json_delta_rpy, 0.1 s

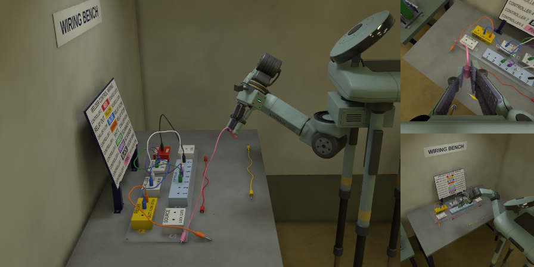R 602 218 309, 49 33 -81, 56 -83 0, 14. Base. Camera 634 1673 877, 6 -93 -37, -100 -5 -3

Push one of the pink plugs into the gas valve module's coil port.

{"arm": {"position": {"x": -2.9, "y": -28.1, "z": 0.2}, "grip": 0.00}}
